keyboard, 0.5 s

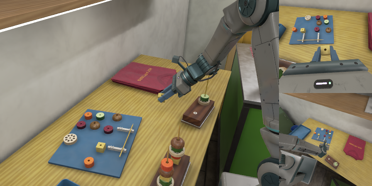R 91 489 755, -70 71 11, 16 1 99, 28. Base. Camera 657, 0 53 85, 100 0 0

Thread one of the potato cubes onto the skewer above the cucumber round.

> d108 r35 w39 e12 x10
